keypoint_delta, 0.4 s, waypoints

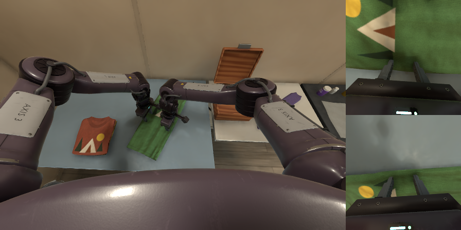R -16 699 342, 0 100 1, -42 1 -91, 50. L -146 702 402, 0 100 0, -42 0 -91, 50. Base. Camera 1518, 0 86 50, 100 0 0

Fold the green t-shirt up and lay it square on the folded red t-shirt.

R500502501500501498500500498 L499503500502499500502499500 B500500500
